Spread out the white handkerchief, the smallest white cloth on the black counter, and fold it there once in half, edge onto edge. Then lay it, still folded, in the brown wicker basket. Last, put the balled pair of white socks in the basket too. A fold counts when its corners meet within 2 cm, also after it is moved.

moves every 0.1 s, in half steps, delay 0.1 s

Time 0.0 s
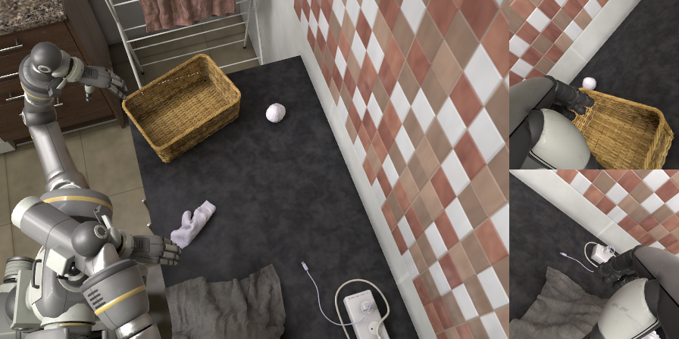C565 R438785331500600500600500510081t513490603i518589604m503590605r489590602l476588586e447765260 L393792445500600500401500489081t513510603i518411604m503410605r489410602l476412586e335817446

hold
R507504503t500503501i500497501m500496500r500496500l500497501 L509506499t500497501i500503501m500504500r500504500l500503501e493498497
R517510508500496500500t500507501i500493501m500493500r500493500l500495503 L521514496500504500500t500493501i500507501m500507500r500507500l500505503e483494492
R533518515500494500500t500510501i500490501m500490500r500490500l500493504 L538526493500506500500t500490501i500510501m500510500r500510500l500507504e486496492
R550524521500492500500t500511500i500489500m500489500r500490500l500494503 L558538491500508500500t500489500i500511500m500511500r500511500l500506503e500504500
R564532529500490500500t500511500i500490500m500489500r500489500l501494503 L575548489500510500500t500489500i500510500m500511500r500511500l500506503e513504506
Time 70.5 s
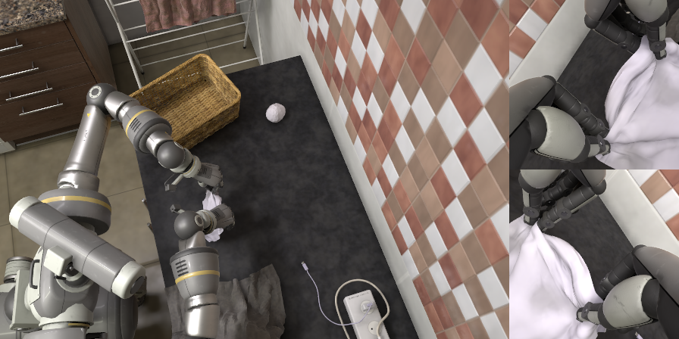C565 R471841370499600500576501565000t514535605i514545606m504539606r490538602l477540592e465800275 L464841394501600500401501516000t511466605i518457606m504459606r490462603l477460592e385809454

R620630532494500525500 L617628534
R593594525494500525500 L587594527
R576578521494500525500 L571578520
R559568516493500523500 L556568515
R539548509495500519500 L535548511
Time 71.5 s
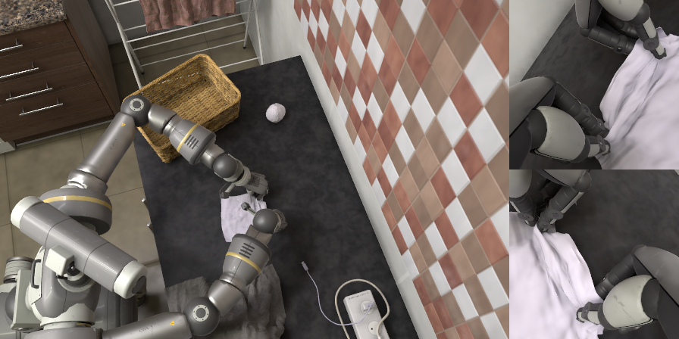C565 R504879379467594491570531564000t514535605i514545606m504539606r490538602l477540592e461825300 L497879404500600500401500516000t511466605i518458606m504459606r490462603l477460592e409814447

R503498501503500489500t501520492m500495497r500501500l499500500 L500506500t503480492i498513495m500506497r500499500l499499500
R506498501505500481500t500507496i503496498m499506500r499509502l497508502 L500510500t502492497i499502499m499496499r499492501l497492502
R507498500507500477500t499487499i503511500m499523502r499524502l497519502 L503508501t501512500i500485501m499483500r499476502l497481502
R507498500507500477500t499476499i503518499m500530501r498528500l500525500 L504506502t501523499i500476500m499472501r500473500l501473500
R507500500506500480500t499473500i502522499m501522500r500520499l502522498 L507504503t501526499i499476499m500476499r500481499
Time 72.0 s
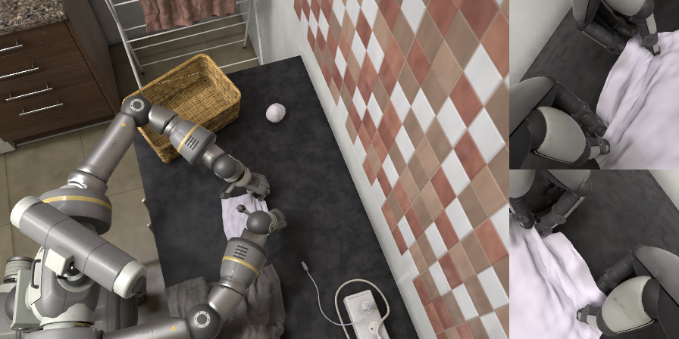C565 R505878379480598494574519565006t513531604i516549606m502550606r488553604l474552594e463824296 L497879404500600500401500516005t512469605i518453606m503450606r488447604l474448594e409815447

R507502503506500480500t499484500m501514498r501510498 L506504501i499478497m500481498r501492498
R508502502507500477500t500494500m501510498 L507504500t500507500i500490499m501488498r501495499l501495499
R507500503506500480500i500502500m501508498 L507502500l500498499
R508498502504500488500m500501500l501501500 L506502501i500502501m500500501
R511500503m500497501 L507502503t500495500i500502501m500500501r500501500
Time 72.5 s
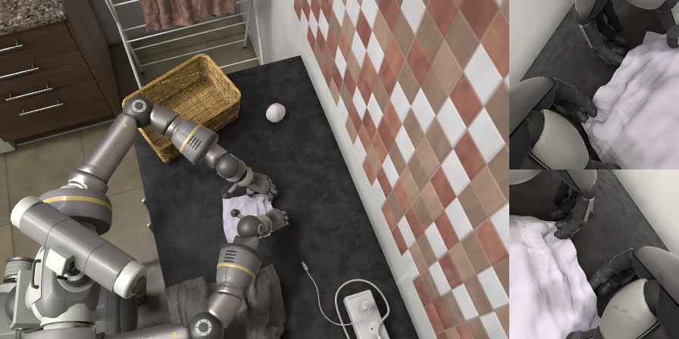C565 R508878380499600500576501565047t513510605i518568605m504572604r489568602l476570592e464823291 L499880404500600500401500516052t513491605i518428605m504426604r490432602l477430592e410815446

R511502503 L507502503t500488499i500505500m500502501l500501500
R509502504 L507504503t501482497i500508499m500503500
R508500502 L506504501t501481496i500509499m500505500r500501500l500502500
R510500501 L506502501t501489498m500505500r500503500l500504500
R511500503 L506502501t500497500m500504500r500505500l500505500
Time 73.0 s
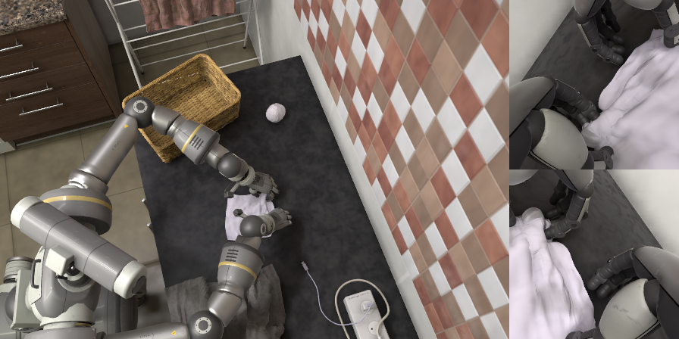C565 R510878380500600500576500565045t513510605i518568605m504568605r489568602l477570592e464823292 L500880404500600500401500516027t513473602i517438604m504430604r490433602l477432592e411815446

R509498504e499508506 L506500501t499518503i500494501m499501501r500498500l500497500
R508486502e501510502 L506488501i500493501l500496500
R504472500499500498500e502498499 L504472500i500493501
R497452499 L499452498
R486436497 L487438498i500499500l500499500e484484508
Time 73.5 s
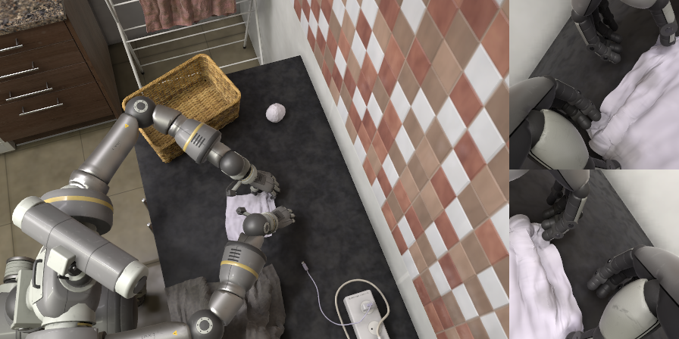C565 R512875381500600500576500565045t513510605i518568605m504568605r489568602l477570592e464825293 L502876405500600500401500516044t512488604i518432605m503432605r490432602l477430592e412814446

R468436489500504500500 L471434499500502500500e471486513
R449444482501510502500 L457442498500504500500e461490517
R428456474500514500500 L444452497500506500500
R419474468500516500500 L437468497500508500500
R421486466498518501500 L441480499500508500500
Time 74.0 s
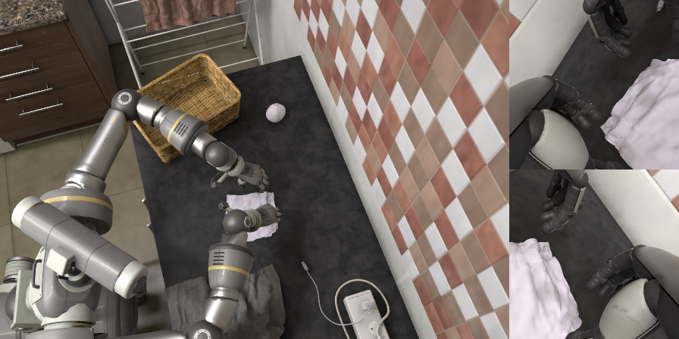C565 R499860376501600500581499559045t513510605i518568605m504568605r489568602l477570592e466815285 L491861404500600500402500519045t512489604i518432605m503432605r490432602l477429592e403810450

R430488470499516503500 L448484499501508502500
R447488479500512500500 L460486499501506502500
R463492485500508500500 L473490498500504500500
R481498493 L487496498
hold
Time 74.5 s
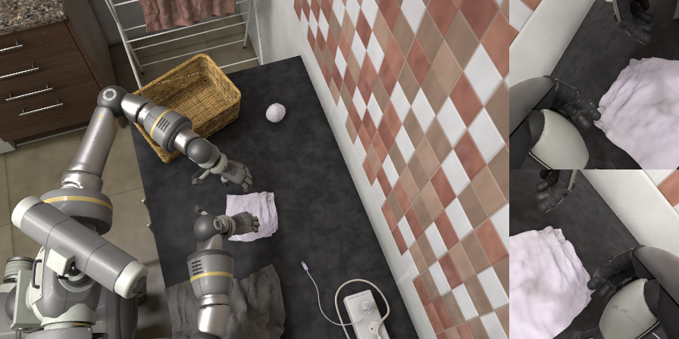C565 R484857370501600500587499549045t513510605i518568605m504568605r489568602l477570592e466811278 L480857404500600500403500525045t512489604i518432605m503432605r490432602l477429592e392811453

hold
hold
R510508505500498500500t500502500i500498500m500498500r500498500l500499500 L512508500500502500500t500498500i500502500m500502500r500502500l500502500
R523516511500496500500t500505500i500495500m500495500r500495500l500496500 L527518498500506500500t500495500i500505500m500505500r500505500l500505500
R539530518500494500500i500495500l500496500 L544530494500510500500t500495500m500505500
R551538522500494500500t500505500i500495500m500495500r500495500l500496500 L555536494500512500500t500495500i500505500m500505500r500505500l500505500
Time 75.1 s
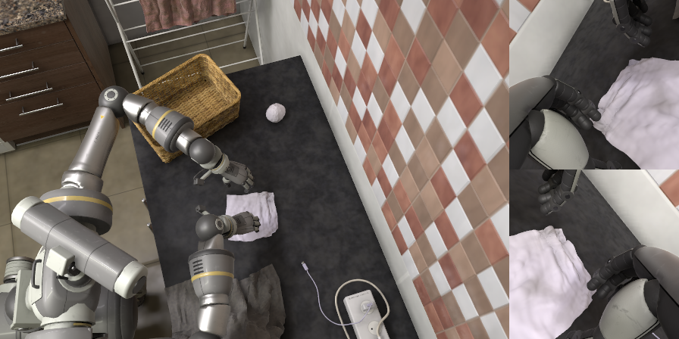C565 R486858371500600500586500551042t513512605i518566605m504566605r489566602l477569592e466812279 L482859403500600500404500527042t513488605i518433605m503434605r490434602l477432592e394811452

R557542524500492500500t500505500i500495500m500496500r500496500l500496500 L562542495500514500500t500496500i500505500m500504500r500504500l500505500e558508481
R558542526500490500500t500501500i500499500m499500500l500496500 L566544493500514500500t500498500i500502500m500501500e561512477
R552544524500492500500t500507499i500497500m500498500l500497500 L559546492500512500500t501492498i500504499m500503499
R545544519500494500500t500502500i500499500 L550544493500510500500t500498500i500501500m500501500
R529544513t500506499i500497500 L531542497500506500500t500496500i500503500m500502500
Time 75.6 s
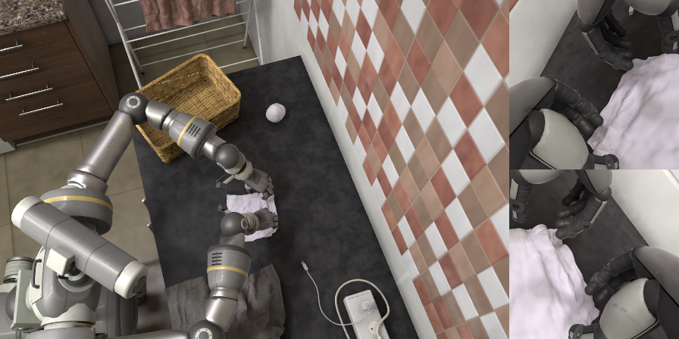C565 R501869377500600500582500557031t513518605i518561605m503562605r489560602l477563592e465819286 L498870401500600500408500538030t513481604i517440605m503439605r490439602l477438592e409812447

R513540506t500499500i499500500m500499500 L516538500t499502501i500499500m501500500
R504532502i500501500 L503532501
R500526500i500501500 L500524500t500502500i500499500
L500516500500502500500
hold
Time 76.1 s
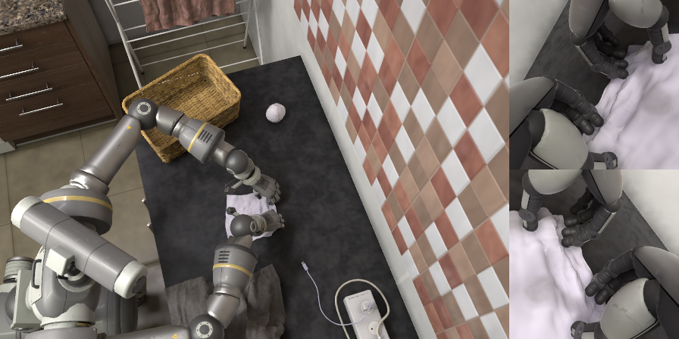C565 R505879379500600500581500558027t513520604i518560605m504560605r489560602l477562592e464825290 L503879401500600500409500541028t512480605i518440605m504441605r490440602l477438592e414815444

R500506500 Lm499500500
Rt500499500
Lt500503500i500498500m500498500r500498500l500498500
L500504504t500507500i500493500m500494500r500495500l500494500
Rm500501501 L501502509t500509500i500492500r500494500
R500506496t499499501 L503502512t500508500i500492500m500494500r500496500
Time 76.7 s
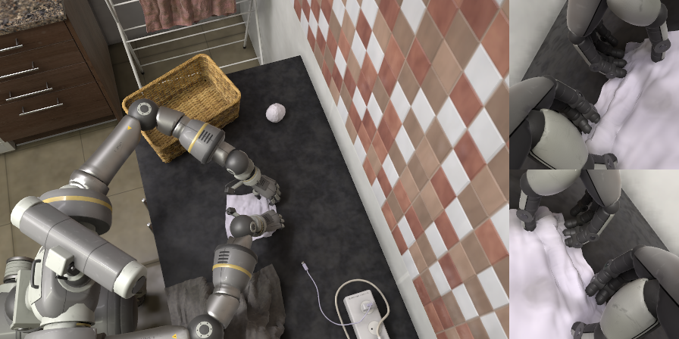C565 R505879379500600500581500558027t513519604i518559605m504559605r489560602l477562592e464825290 L503880401500600500409500542031t513483604i517439605m503439605r490438602l477436592e414815444

R501506490i500501501 L504502514t500506500i500494500
R502506485m499501501 L504502514
R505506478 L503502512i500499500m500498501
R508506474t499497500i500499500 Lt499495500i500502500m500500501r500503500l500502500
R507506472 L500502504t499487499i500507500m500503500r500504500l500503500
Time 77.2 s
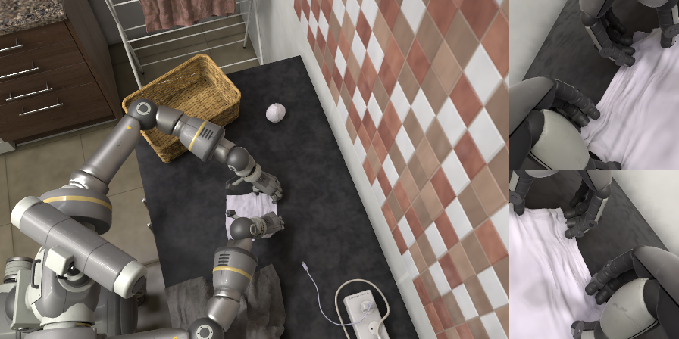C565 R505879377500600501581500558028t513520605i518561606m503560606r489560602l477562592e465825287 L503880404500600500409500542046t514490604i518430605m504433605r490434602l477433592e414815444

R508506471498500501500t499498500 Lt501480497i500510499m500505499
R507506472i500498499m500500499 Lt501483497i500509499m500506499r500502500l500503500
R506506475 Lt500508501i500498501m499500501r500497500l500497500
R505506481 Lt499514502i500494501m499497501r500496500
R503506489 Li500493501
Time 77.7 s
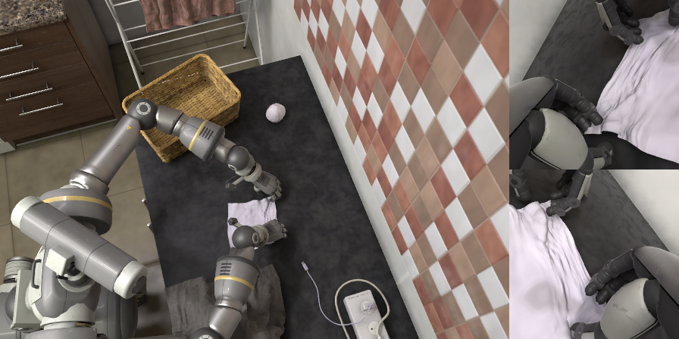C565 R507879371500600500581500558028t513519605i518559605m503560605r489560602l477562592e465825281 L503880404500600500409500542023t514473602i518439605m504437604r490437602l477436592e414815445

Li500495500
R502506496t498498500i500501500 Lm500498500
R502504496
R501492497 L500490500
R499476498t497497500 L500472500m500500501
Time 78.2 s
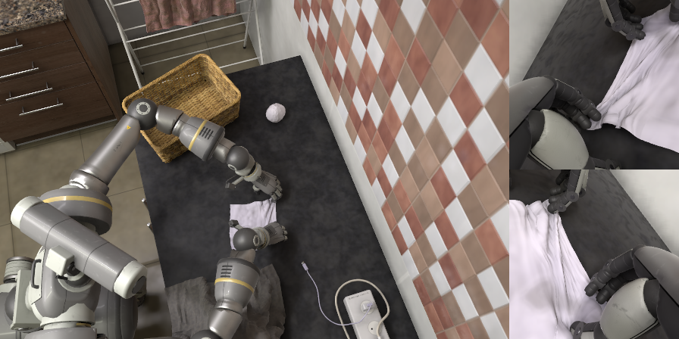C565 R507879369500600500581500558028t513520604i518559605m503560605r489560602l477562592e466825280 L503880405500600500409500542042t513487604i518433605m503433605r490434602l477432592e414815445

R496452500t499499500 L497450499i500501500m500501500
R487438498t501501500 L486438499500498500500i500502500e480486510
R465438500500504500500 L465440500500494500500m500501500
R445446503500512500500 L448446499500490500500m500501500
R435456505500516500500 L436458499500486500500
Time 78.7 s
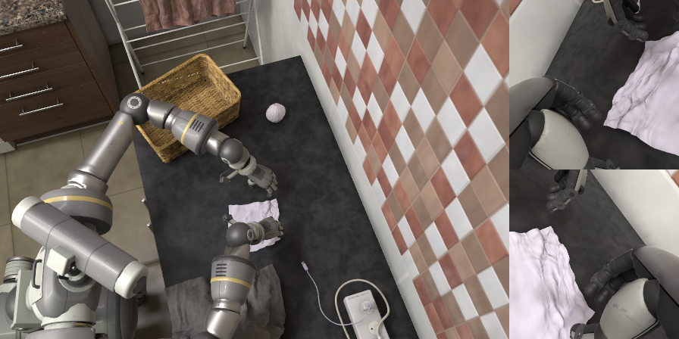C565 R502866369500600500583500556029t512518605i518560605m503560605r489560602l477562592e466818278 L498866405500600500408500539041t513487604i518434605m503434605r490434602l477432592e409812447

R435470505500516500500 L433472499500484500500
R447484505500512500500 L448486499501486502500
R464490503500508500500 L468490501499492503500
R484496501 L486494499498496501500
hold
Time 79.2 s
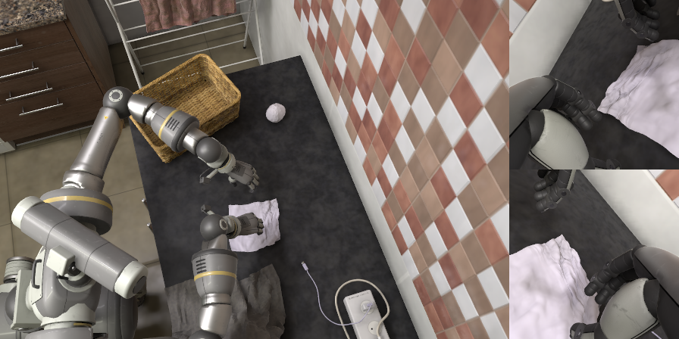C565 R488859370500600500588499547029t512519605i518560605m503560605r489560602l477562592e466812279 L485859404500600500404500528041t513487604i518434605m503434605r490434602l477432592e396810452

L500502500
hold
R498500501
hold
R507506500500498500500 L501506494t500497500i500504500m500504500r500504500l500503500
R521516499500494500500 L503514486t500495500i500505500m500505500r500505500l500505500
R536528497500490500500 L507528472i500505500m500505500r500505500
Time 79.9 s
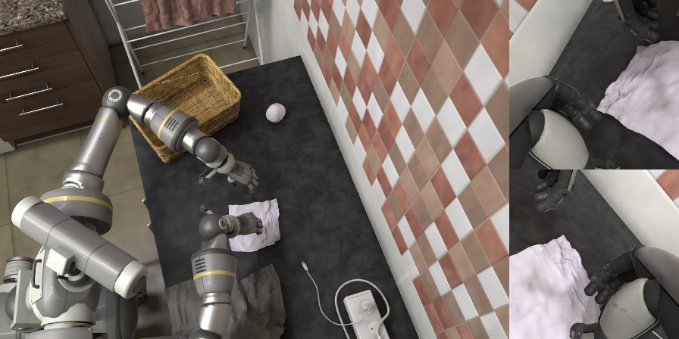C565 R489860370500600500588500547029t512519605i518560605m503560605r489560602l477562592e466812279 L485860404500600500404500528039t513487604i518434605m503435605r490434602l477433592e396810452

R550540497500484500500 L508540460t500500501i500501500m500501500r500503500l499503500
R560548498500480500500 L510548452t500495500i500503500m500501500
R562552497500480500500 L510550452t500499500i500501500m500501500e540516485
R551550495500484500500 L508550463t500497499i500502500l500501500
R528548492 L503548482t499500500
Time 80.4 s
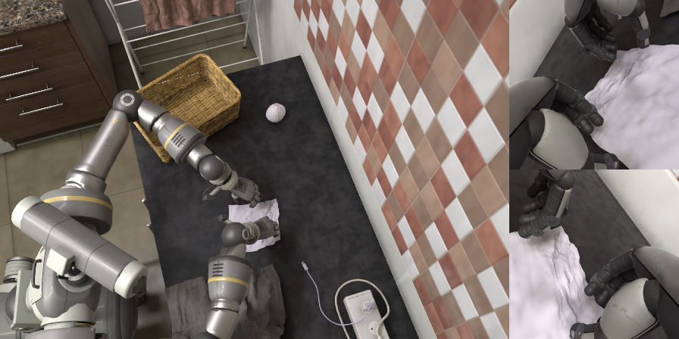C565 R502870370500600500580500560029t512519605i518560605m503560605r489560602l477562592e466819278 L487870393500600500404500528029t513481605i518440605m503439605r490440602l477438592e404812449

R513542490 L500542496t499500500
R510532489 L500534500t500501500
R506520491 L500520500
hold
Li500499500
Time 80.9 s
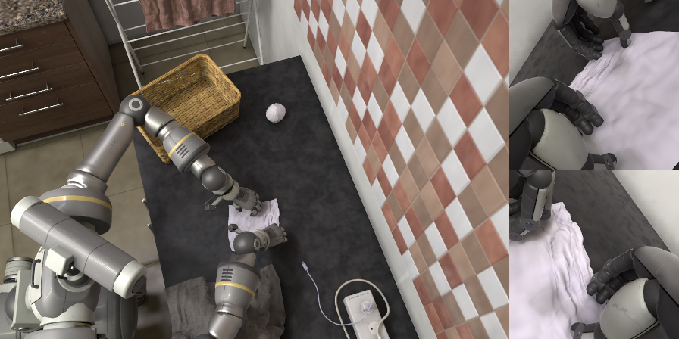C565 R507879368500600500578500562029t513519604i518560605m503560605r489560602l477562592e465824278 L487879391500600500404500528028t512481604i518441605m503440605r490440602l477438592e408815448

hold
hold
R503508498t498500500 L497506507
R506508494 L493506511
R507508493 L491506515
R507508493t499503500i500499500r500497500l500497500 L489506513t500500501
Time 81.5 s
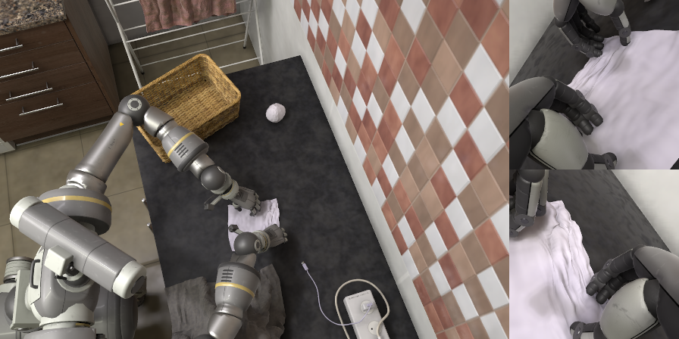C565 R507879367500600500578500562028t514519604i518560605m503560605r489560602l477562592e465824277 L487880392500600500404501528028t513481604i518440605m503440605r490440602l477438592e407815448

R506508491t499507499i500497500m500499500r500495500l500495500 L491506512
R506508491t499512497i499495499m500497499 L491506512
Rt499509498m500497500r500497500l500497500
Rt499503499i500498500r500497500l500497500 Lt499504500i500501500
Rt499497501i500500501 L498508504i500502500m500501500
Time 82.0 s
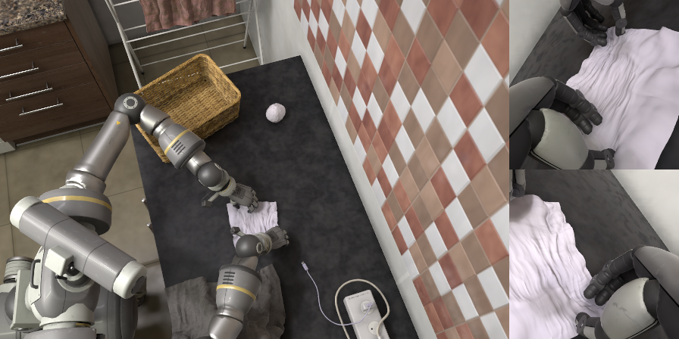C565 R508879366500600500578500562015t514529602i517556604m503558604r489556602l477557592e466825276 L485879394500600500404500528026t514478604i518439605m503440605r490440602l477438592e404815449

Rl500498500 Lt498505500
Rt499496502r500499500 Lt498505501
Rr500498500l500498500
hold
R500496500m500499500 L499496503
R500480500r500499500l500499500 L499480503t499505501i500501500
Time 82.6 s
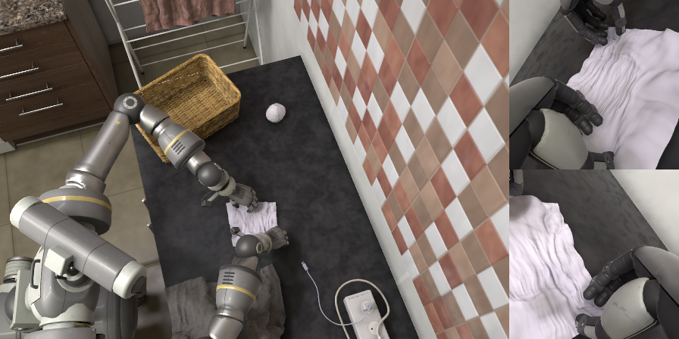C565 R508879366500600500578500562016t513527604i517555605m503557605r489552602l477553592e465825276 L485879394500600500404500528027t513480605i518440605m503441605r490440602l477438592e403815449

R499452498l500499500 L499452503t499504500
R494426499t500496500i500502500m500501500r500506500l500506500 L498426501t500499499
R473426498500508500500t500494500i500504500m500504500r500507500l501507500 L499426503500502500500t501497499i500499500e489486505
R442442498500516500500r500507500l501507500 L501442506e490490504
R425460497500522500500r500505500l500505500 L501458509500504500500
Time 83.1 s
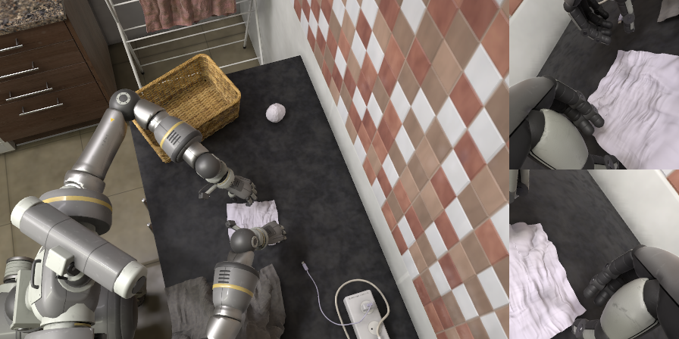C565 R504865365500600500581500559024t512521604i517558605m503558605r489557602l477558592e466817275 L484865395500600500404500529029t512482604i518441605m503441605r490440602l477438592e401811450

R420462495500524500500 L501460509
R431474495498522501500t500499500r500501500 L498474508500504500500
R454486498499516503500 L501486506
R474492500 L502494503
R488496500500502500500
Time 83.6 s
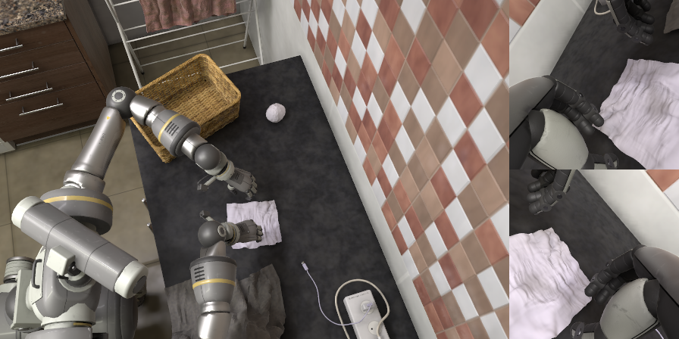C565 R487857364500600500590500544028t512519604i517559605m503560605r489560602l477562592e466811274 L485857397500600500405500532029t513482604i518440605m503441605r490440602l477438592e399809451

L500500500
hold
hold
L500500500
R503504501 L502504499
R508514502500498500500 L506514499501498502500
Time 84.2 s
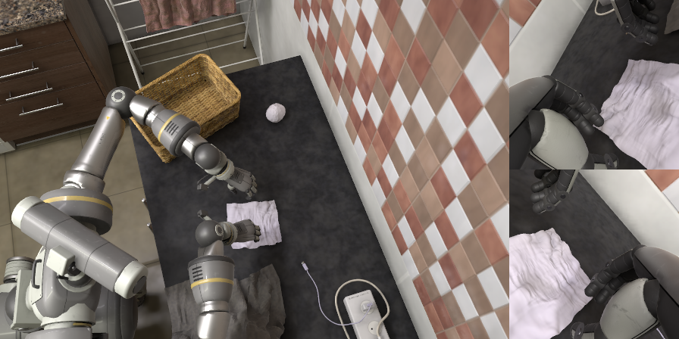C565 R487857364500600500590500543028t512519604i517559605m503560605r489560602l477562592e466810274 L485857397500600500405500531029t513482604i518440605m503441605r490440602l477438592e399809451

R514530503 L512530497
R522548505500496500500 L518548496500496500500
R529560506500494500500 L522560494500494500500
R531566505500492500500 L525566492500494500500
R526562505500494500500 L524562493499494498500e529522489
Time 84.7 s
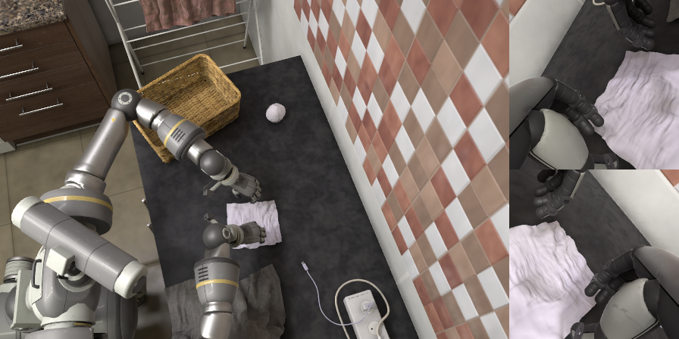C565 R490865365500600500589500546028t512519604i517559605m503560605r489560602l477562592e466816275 L488864396500600500404500529029t513481604i518440605m503441605r490440602l477438592e404811449

R517550504500496500500 L512550497e517522494
R507536503 L504538500500498500500
R502526499 L502526499
R499522498 L499520498
R500514500 L498514501
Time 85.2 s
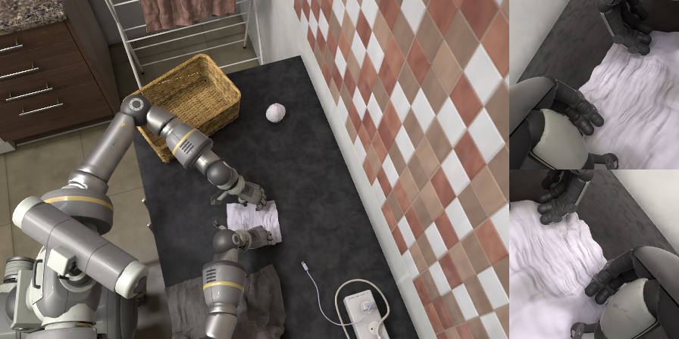C565 R495878366500600500587500549028t512519604i517559605m503560605r489560602l477562592e466823276 L492879395500600500403500526029t513481604i518440605m503441605r490440602l477438592e408815447

L500506500
Lm500499500
Rm500500501
Rt501502500i500499500m500499500r500498500l500499500 Lt500498500i500502500m500502500r500503500l500502500
Rt501504500i500496500m500496500r500495500l500496500 Lt500496500i500505500m500505500r500505500l500505500
Rm500496500 Lr500505500l500505500
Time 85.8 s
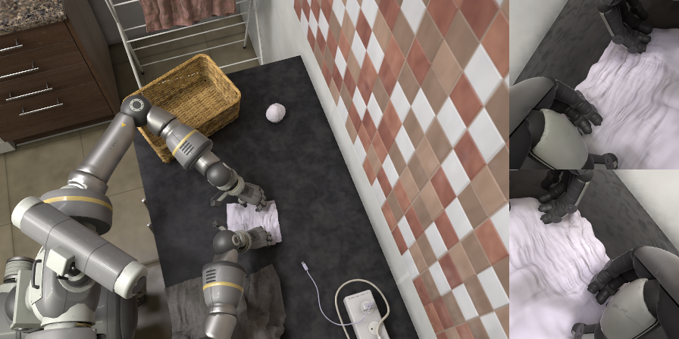C565 R495879366500600500587500549028t512519604i517559605m503559605r489559602l477562592e466824276 L491879395500600500403500526027t512481604i518441605m503441605r490441602l477439592e409815447

Ri500496500m500496500r500495500l500495500 Lt500496500i500505500m500505500r500506500l500505500
Rt501505500i500496500m500496500r500495500l500495500 Lt500496500i500505500m500505500r500506500l500505500
Rm500496500r500495500l500494500 Lt500496500i500505500m500505500r500506500l500505500
Rt501505500i500496500m500496500r500495500l500494500 Lt500496500i500505500m500505500r500506500l500505500
Rt501506500i500496500m500496500r500495500l500494500 Lt500496500i500505500m500505500r500506500l500505500
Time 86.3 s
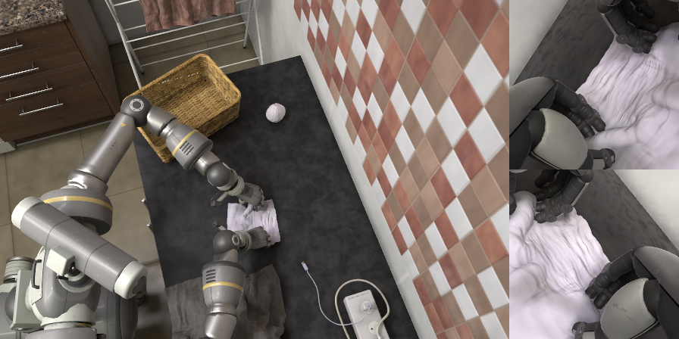C565 R495879366500600500587500549020t512520605i517553605m503553605r489551602l477553592e466824276 L491879395500600500403500526014t512476604i518449605m503449605r490450602l477447592e409815447

Rt501507499i500496500m500496500r500495500l500494500 Lt500496500i500505500m500505500r500506500l500505500
Rt501508499i500496500m500496500r500495500l500494500 Lt500496500i500505500m500505500r500506500l500505500
Rt501508499i500496500m500496500r500495500l500494500 Lt500495500i500505500m500505500r500506500l500505500
Ri500496500m500496500r500495500l501494500 Lt500495500i500505500m500505500r500506499l500505500
R502508499t500505500i500496500m500495500r500494500l501495499 Lt500495500i500505499m500505500l500506500
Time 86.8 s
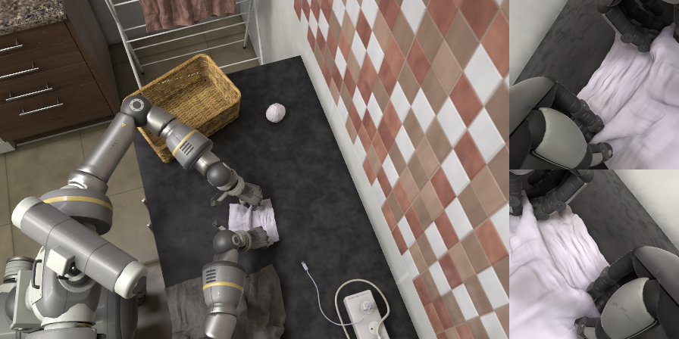C565 R495879366500600500587500549010t512525604i517547605m503548605r489544602l476545592e466824276 L492879395500600500403500526003t512471604i518455606m503456605r490458603l477454592e409815447

Rt500505500i500496500m500495500 Lt500495500i500505498m500505500
Rt500505500i500496500m500495500
Rt500506500i500495499m500495500l500499500 Lt501491497i499505498m500502498
Rt500507500i500495499m500496500 Lt502484494i499509497m500504497
Rt500508500 Lt503479491i499511495m501506496
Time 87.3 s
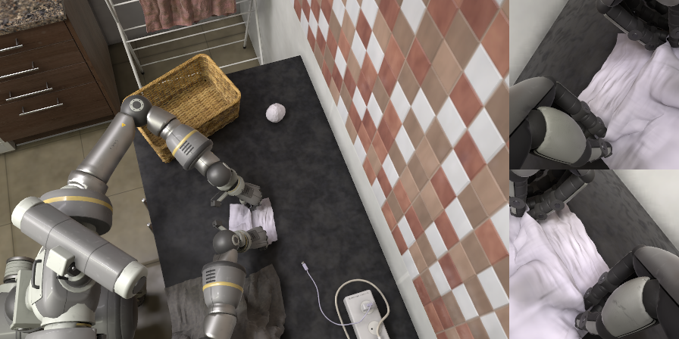C565 R495879366500600500587500549000t512529605i517541605m503540605r489538602l477540591e466824276 L491879395500600500403500526000t512468605i518458605m503460606r490462602l477460592e409815447

Rt501510499 Lm501506497
Rt501511498 Li497511495
Rt501512496i500497499m501497499 Lm500507497
Rt502519493i499493497m501495498 L501506502
Rt503525490i499489495m501494496 Li499512495
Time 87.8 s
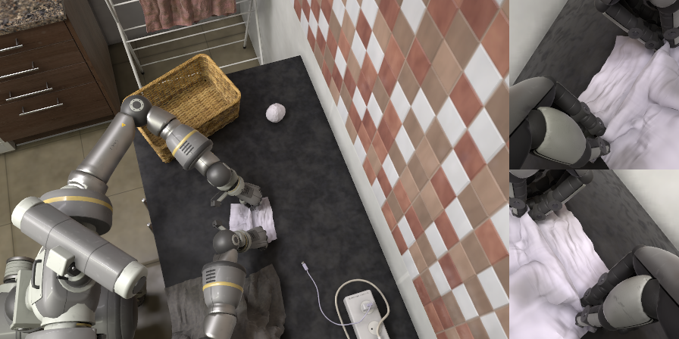C565 R495879366500600500587500549000t512531606i518542605m503539606r489538602l477540591e466823276 L491879395500600500403500526000t511466604i517458605m502460605r490462602l477460592e409815447

hold
hold
Lt502481492
Rt502523491i495491496
hold
hold
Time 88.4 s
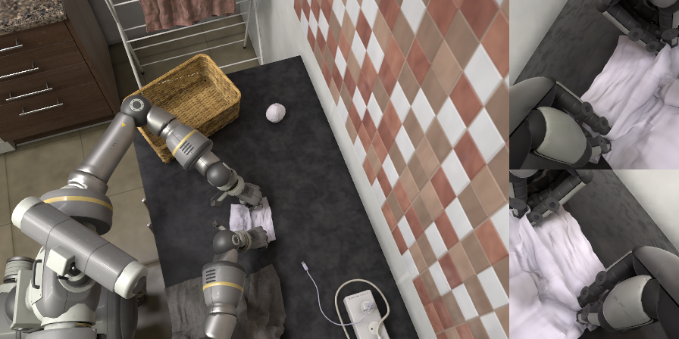C565 R495879366500600500587500549000t513534606i522540605m503539605r489538602l477540591e466824276 L491879395500600500403500526000t513466604i523459605m502462605r490462602l477460592e409815447

Ri497488495
hold
hold
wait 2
Ri496489495
hold
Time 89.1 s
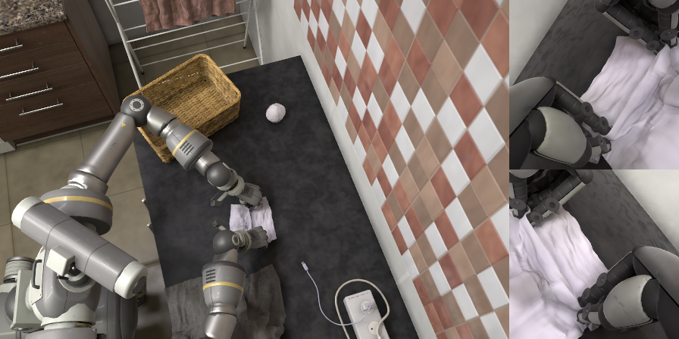C565 R495879366500600500587500549000t512534606i520542605m502540605r489538602l477540591e466824276 L491879395500600500403500526000t513466604i523459605m502462605r490462602l477460592e409815447

R501506497 L501502502
R502494496m502493497 L501490502
R502476496 L501472502
R499452498499500506500 L498450501500500504500
R494436499498500513500 L493436500498500513500
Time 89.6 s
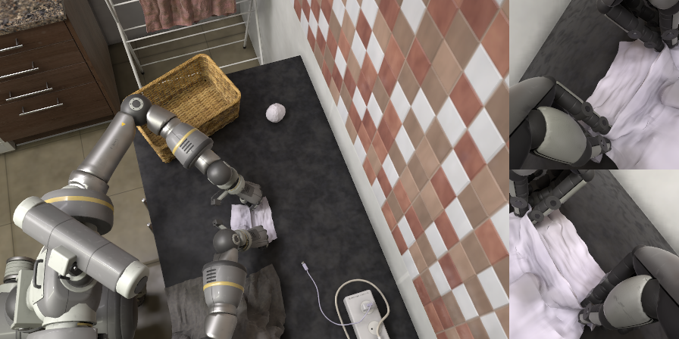C565 R495876366500600500587500549000t511534605i515543606m504541607r489538602l477540591e466822276 L492876395499600500403499526000t514465604i523459605m502462605r490462602l477460592e408814447

R493434500497500523500 L490434499497500523500
R487440498496500528500 L487440498497500530500e513474490
R483452499497500533500m500491495 L483452496497500533500e517484490
R480464498495500534500 L479464496495500534500e519484488
R480478498495500531500 L482478497495500531500
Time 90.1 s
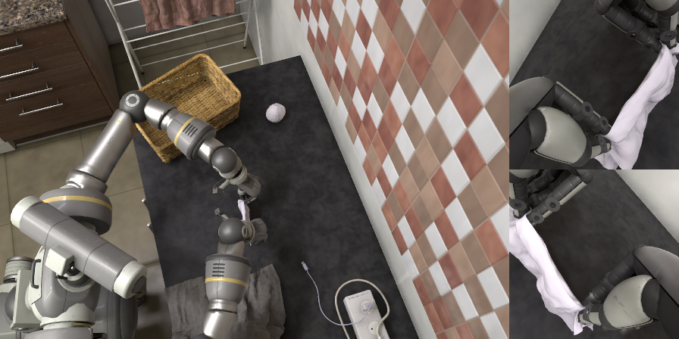C565 R491859366476597497584522549000t511534605i515544606m503542607r489538602l477540591e466813277 L487859394476597497406478526000t514465604i523459605m502462605r490462602l477460592e410807446

R483480499497500525500 L485480498497502525500
R486488497498500520500 L485486498498500520500
R492494498498500513500 L492494498498500513500
L498500501500500507500
R500500500499500503500
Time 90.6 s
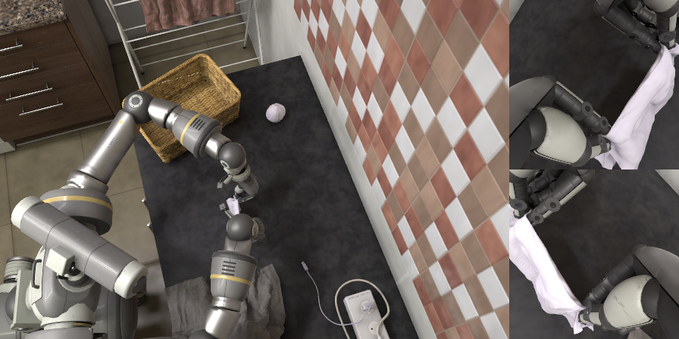C565 R487856365459591495579539548000t511534605i514544606m502541607r489538602l477540591e466813279 L483856393459591495412461527000t514465604i523459605m502462605r490462602l477460592e414804444

hold
L500502500
hold
hold
R500502500 L500502500
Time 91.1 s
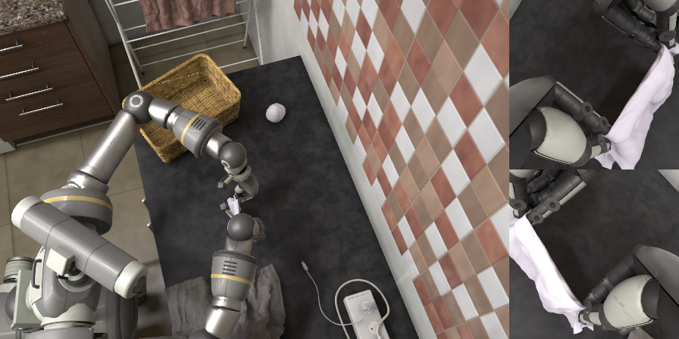C565 R487855365458591495579539548000t511534605i514544606m502541607r489538602l477540591e466813279 L483855394458591495412461527000t514465604i523459605m502462605r490462602l477460592e414804443

hold
hold
L501502502
hold
hold
hold
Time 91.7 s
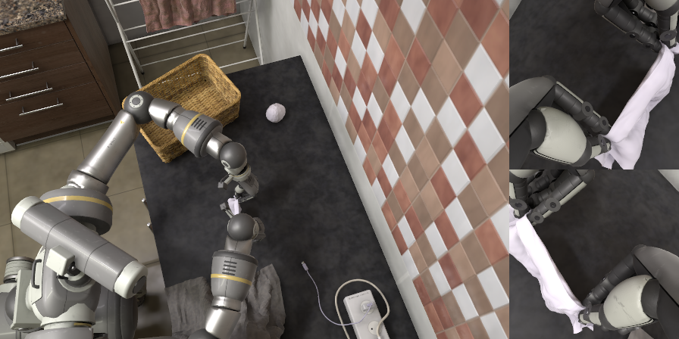C565 R487856365458591495579539548000t511534605i514544606m502541607r489538602l477540591e466813279 L483856394458591495412461527000t514465604i523459605m502462605r490462602l477460592e414804443

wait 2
R504516500499500503500 L503516501499500503500
R510532501499500506500 L510530501500500507500
R520542502498500508500 L520540502498500508500
R529540501 L528540504499500506500
R534534502499500503500 L534534505499500503500
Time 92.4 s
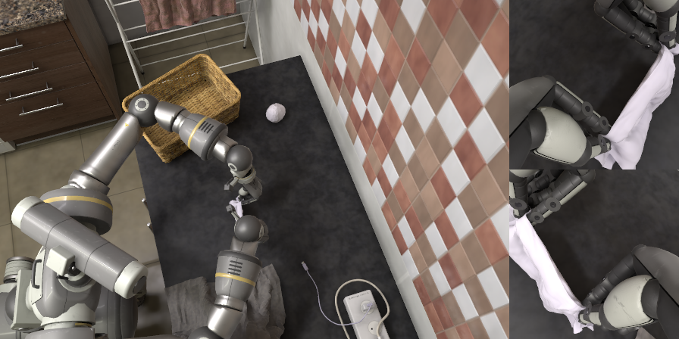C565 R490862366454589494577543547000t511534605i514544606m502541607r489538602l477540591e466816281 L486862394454589494414457527000t514465604i523459605m502462605r490462602l477460592e417805442

R538530505 L538530505
R541532505 L539532506
R540536504 L539536506
R538538505 L538536505
R538534505501500497500 L538534505501500497500e527524479
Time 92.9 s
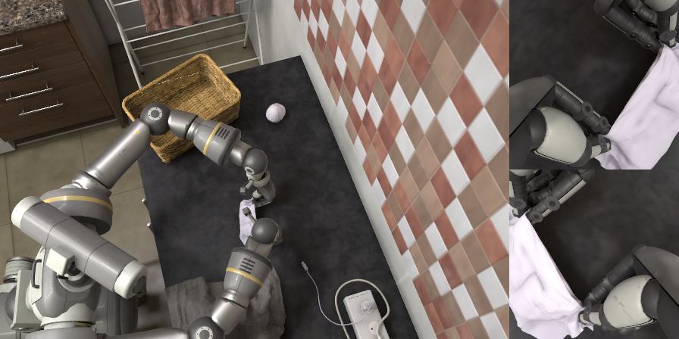C565 R500871367453588494576544547000t511534605i514544606m502541607r489538602l477540591e465821288 L496871395453588494414456527000t514465604i523459605m502462605r490462602l477460592e425809436

R534530505501500494500 L535528504501500494500
R530522503501500494500 L530524503501500494500
R526518500501500494500 L525518503501500494500
R523516503500500493500 L521516504501500494500
R513510502 L511510503500500496500
